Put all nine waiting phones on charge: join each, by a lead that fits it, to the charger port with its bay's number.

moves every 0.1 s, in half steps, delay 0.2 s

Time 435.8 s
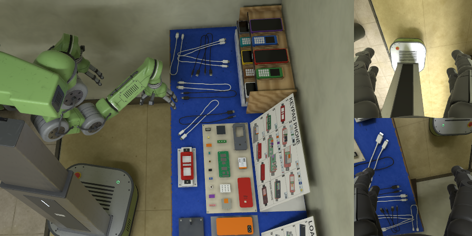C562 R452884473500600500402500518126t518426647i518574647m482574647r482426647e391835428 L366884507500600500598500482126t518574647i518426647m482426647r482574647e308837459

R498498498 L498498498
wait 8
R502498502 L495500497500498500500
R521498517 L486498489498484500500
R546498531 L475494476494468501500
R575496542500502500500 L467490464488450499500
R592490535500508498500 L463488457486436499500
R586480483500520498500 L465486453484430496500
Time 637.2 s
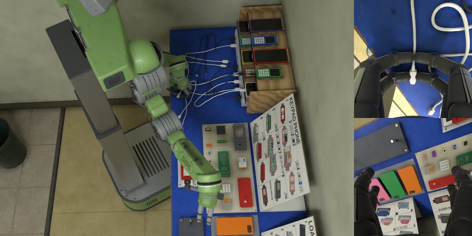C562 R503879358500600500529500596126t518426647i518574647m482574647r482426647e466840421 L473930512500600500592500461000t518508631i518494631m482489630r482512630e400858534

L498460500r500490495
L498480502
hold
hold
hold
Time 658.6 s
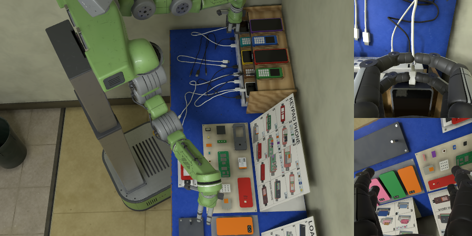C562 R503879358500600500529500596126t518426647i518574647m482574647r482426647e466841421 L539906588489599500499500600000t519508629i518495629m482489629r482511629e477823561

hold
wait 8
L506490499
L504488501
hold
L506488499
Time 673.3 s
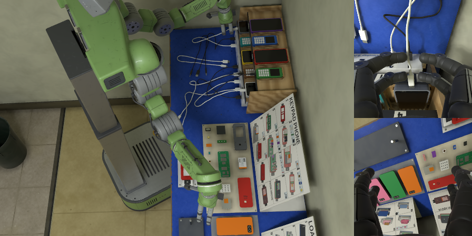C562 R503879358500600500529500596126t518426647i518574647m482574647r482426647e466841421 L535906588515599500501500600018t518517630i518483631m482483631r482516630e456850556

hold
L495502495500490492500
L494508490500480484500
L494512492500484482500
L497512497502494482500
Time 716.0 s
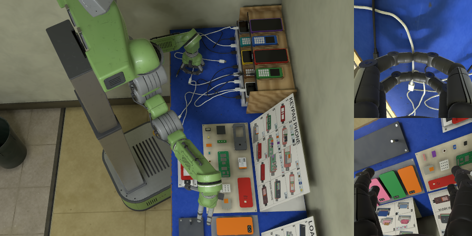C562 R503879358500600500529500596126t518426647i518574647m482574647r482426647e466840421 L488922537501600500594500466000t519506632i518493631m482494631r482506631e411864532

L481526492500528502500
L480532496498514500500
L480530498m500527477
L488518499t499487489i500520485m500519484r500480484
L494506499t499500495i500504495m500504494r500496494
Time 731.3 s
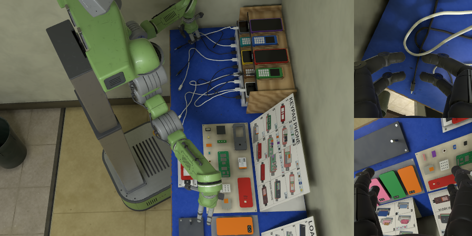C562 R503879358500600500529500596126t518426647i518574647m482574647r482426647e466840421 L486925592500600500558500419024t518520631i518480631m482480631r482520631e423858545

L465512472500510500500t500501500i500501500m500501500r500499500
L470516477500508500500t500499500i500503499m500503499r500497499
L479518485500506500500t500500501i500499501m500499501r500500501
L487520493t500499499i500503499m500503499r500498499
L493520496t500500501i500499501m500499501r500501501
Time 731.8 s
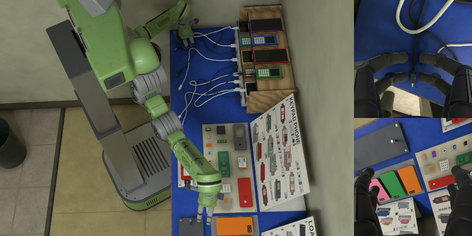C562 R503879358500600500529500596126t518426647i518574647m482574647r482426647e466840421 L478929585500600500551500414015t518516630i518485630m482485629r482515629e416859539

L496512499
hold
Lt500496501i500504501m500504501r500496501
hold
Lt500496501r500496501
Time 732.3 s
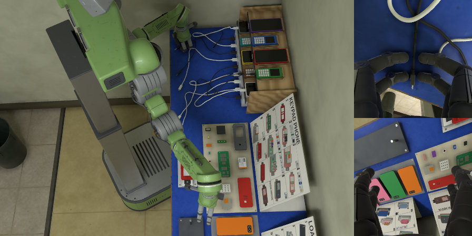C562 R503879358500600500529500596126t518426647i518574647m482574647r482426647e466840421 L477931584501600500550500414014t518515630i518485630m482485630r482515630e415860539

Lt500496500i500505500m500504500r500496500
Li500505500m500500501r500500501
Lt500497500i500505500r500501500
Lt500497500i500505500m500499500
Lt500496500i500505500
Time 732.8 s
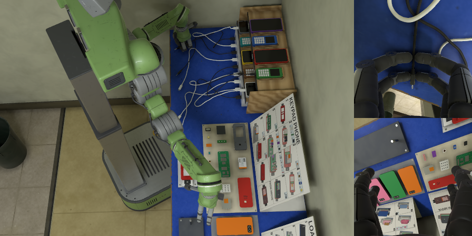C562 R503879358500600500529500596126t518426647i518574647m482574647r482426647e466840421 L477931584500600500550500414001t518509630i518492630m482489630r482512630e415860539

Lt500496500i500505500
Lt500500499i500502499m500502499r500499499
Lt500497497i500506496m500506497r500494497
Lt500494495i500510493m500510495r500490495
L498498500t500493496i500511494m500510495r500490495
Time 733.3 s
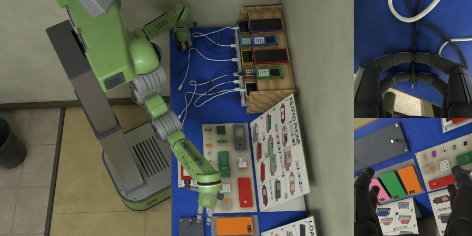C562 R503879358500600500529500596126t518426647i518574647m482574647r482426647e466840421 L477931584501600500550500414000t518508631i518493631m482489630r482512630e415860539

L498484500
L498466502
L498454502
L498460500
L498480500
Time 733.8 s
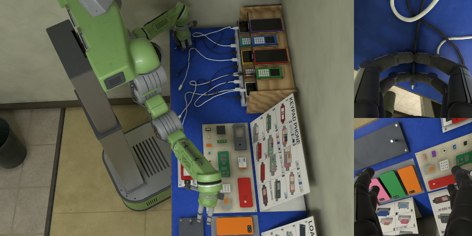C562 R503879358500600500529500596126t518426647i518574647m482574647r482426647e466840421 L477927584501600500550500414000t518508631i518494631m482490630r482511629e415859539

L498494502
hold
L500500502
hold
L497498487500490500500t500490493i500515490m500513492r500487492
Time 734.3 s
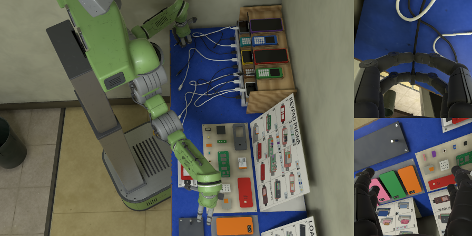C562 R503879358500600500529500596126t518426647i518574647m482574647r482426647e466840421 L477922584500600500550500414000t518508631i518494631m482490630r482511629e415858539

L493492466500472500500t500489493i500516489m500514491r500486492
L492486443500454500500m500515491r500485492
L490482426500438500500
L491478422500430500500i500517489r500485491
L496474427498428500500
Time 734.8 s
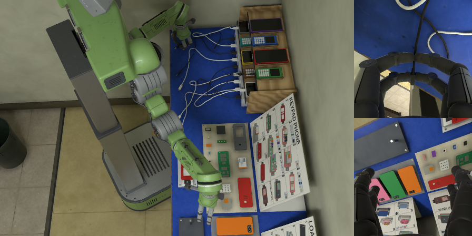C562 R503879358500600500529500596126t518426647i518574647m482574647r482426647e466840421 L476920575500600500571500429000t518508631i518494631m482490630r482510629e409859534

L504472437498426500500
L512470447498426500500
L518466457498428500500
L521466464498428502500
L525468471498426502500
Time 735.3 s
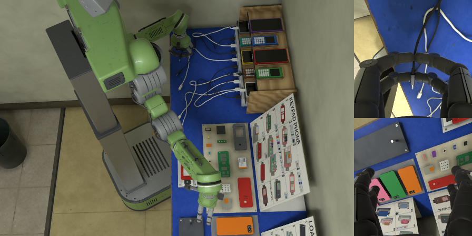C562 R503879358500600500529500596126t518426647i518574647m482574647r482426647e466840421 L477913557501600501600500491000t518508631i518494631m482490630r482510630e405859532

L531470480498426500500
L538472494498428500500
L542476505498428500500
L546478513498428500500
L550476515500428500500
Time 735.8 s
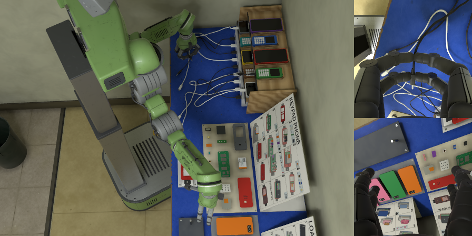C562 R503879358500600500529500596126t518426647i518574647m482574647r482426647e466840421 L486904552500600500583500556000t518508631i518494631m482490630r482510630e414859534

L559478520500428500500
L571484522500428500500
L586492528500434500500
L599500533500446498500
L604510532501458496500
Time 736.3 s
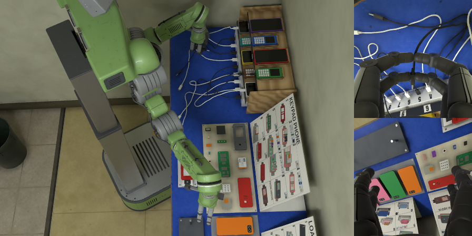C562 R503879358500600500529500596126t518426647i518574647m482574647r482426647e466840421 L503900556500600500529500596000t518508631i518494631m482490630r482510630e434857539

L601518525499470494500
L585518515499482494500
L564508508501492494500
L536502502
L513500499
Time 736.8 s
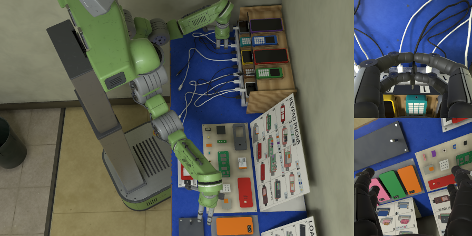C562 R503879358500600500529500596126t518426647i518574647m482574647r482426647e466840421 L530903563500600500498500600000t518508631i518494631m482490630r482510630e456850545

hold
hold
hold
hold
L504502511499502506500
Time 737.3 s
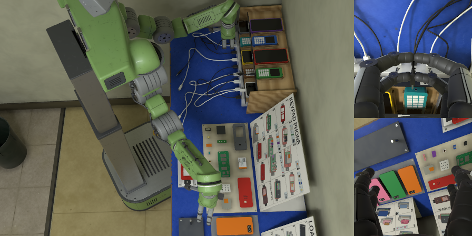C562 R503879358500600500529500596126t518426647i518574647m482574647r482426647e466840421 L533903562502600500498500600000t518508631i518494631m482490630r482510630e457850545

L510504519500506510500
L511502515500504508500
L507502506
L506502501
L506502499
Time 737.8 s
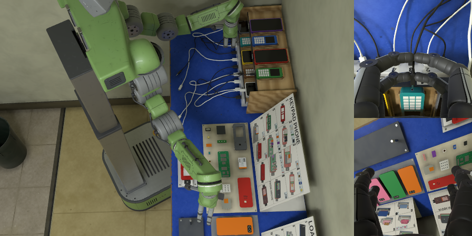C562 R503879358500600500529500596126t518426647i518574647m482574647r482426647e466840421 L535905565496600500501500600000t518508631i518494631m482490630r482510630e463845546

hold
hold
hold
L504498501
L508496500
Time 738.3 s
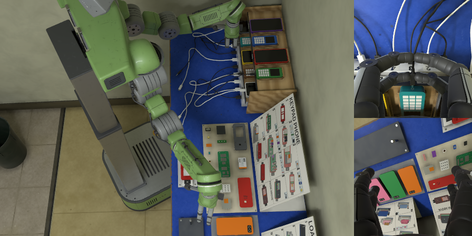C562 R503879358500600500529500596126t518426647i518574647m482574647r482426647e466840421 L536905565497600500501500600000t518508631i518494631m482490630r482510630e464845547

L513494499
L516494500
L518496502
L520494502t500489492
L518494502
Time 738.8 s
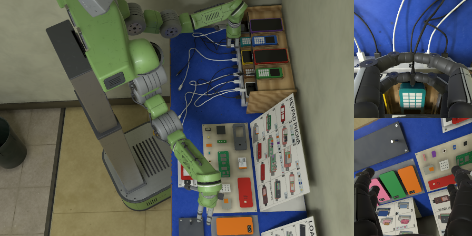C562 R503879358500600500529500596126t518426647i518574647m482574647r482426647e466840421 L539905565496600500500500600000t518508631i518494631m482490630r482510630e467842547

hold
hold
hold
L502498502
L493500503
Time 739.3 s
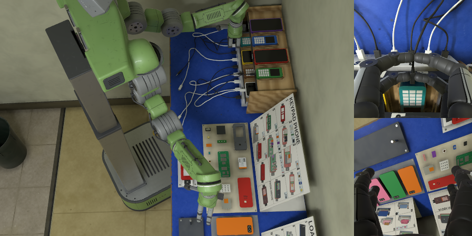C562 R502879358500600500529500596126t518426647i518574647m482574647r482426647e466840421 L540905565496600500500500600000t518508631i518494631m482490630r482510630e468841547

L493500503t500493495i500510492m500511494r500490494
Lt500502498i500499497m500501498r500499498
Lt500508500i500490500m500494501r500505501
Lt500509500i500489500m500493501r500506501
Lt500506501m500494501r500506502
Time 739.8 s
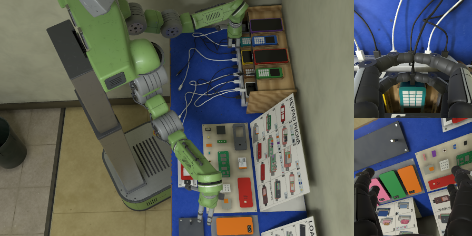C562 R503879358500600500529500596126t518426647i518574647m482574647r482426647e466840421 L540905565497600500501500600003t518511630i518492629m482488630r482512629e466843547

Li500496501m500497501r500503501
hold
L496494501m500501500
L491478502m500501500
L485458501500502500500t500502500i500498500m500498500r500502500
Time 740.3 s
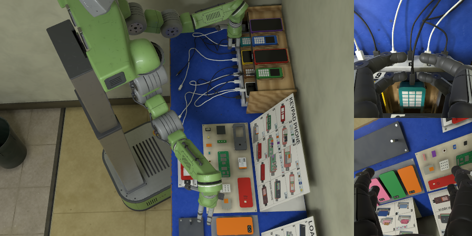C562 R503879358500600500529500596126t518426647i518574647m482574647r482426647e466840421 L539905565497600500500500600018t518517631i518483631m482483631r482517631e466843547

L483444494500506500500t500503500i500497500m500496500r500503500
L479436485500514500500r500503500
L465440465500530500500
L448456447500546502500
L436492436500558502500
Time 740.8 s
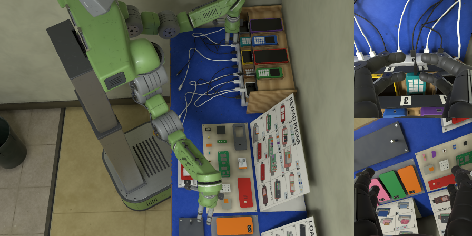C562 R503879358500600500529500596126t518426647i518574647m482574647r482426647e466840421 L534891561498600501513500599023t518520631i518480631m482480631r482520631e461843544

L432524429500564500500
L430542427500564502500
L433544425500564502500
L435544426498566502500
L435542426498564502500
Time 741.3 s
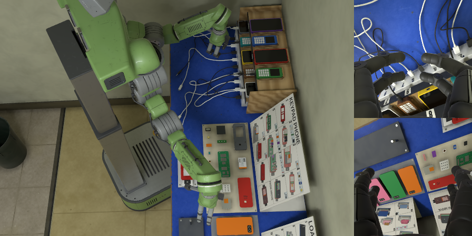C562 R503879358500600500529500596126t518426647i518574647m482574647r482426647e466840421 L517896542499600502565499576024t518520631i518480631m482480631r482520631e443852535

L435544424498564500500
L438542422498564500500
L438542422498564502500
L438542422498564500500
L438542420498564500500
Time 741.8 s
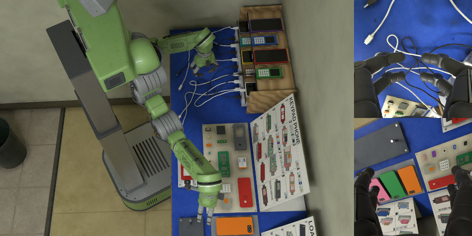C562 R503879358500600500529500596126t518426647i518574647m482574647r482426647e466840421 L500907521500600502597500525024t518520631i518480631m482480631r482520631e425859530

L438542420498562502500
L438542418498562502500
L440542421498560500500
L453544438498548500500
L468542458496532501500
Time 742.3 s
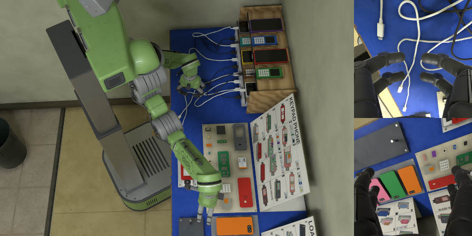C562 R503879358500600500529500596126t518426647i518574647m482574647r482426647e466840421 L484919499500600502594500466024t518520631i518480631m482480631r482520631e413863529

L483526478496516501500
hold
hold
hold
L491504484501500496500t500498500i500502500m500503500r500497500
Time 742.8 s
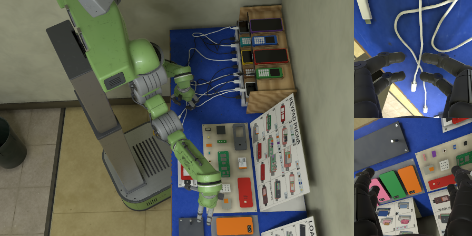C562 R503879358500600500529500596126t518426647i518574647m482574647r482426647e466840421 L480925493500600500588500452024t518520631i518480631m482480631r482520631e411864529

L483508467501502494500t500497499i500504498m500504498r500497498
L480510461500502492500t500498500i500502500m500502500r500498500
L481512459500500492500t500498500i500503499m500503499r500497499
L481514465499500494500t500496498i500506497m500506497r500494497
L485516474t500501500i500499500m500500501r500500501
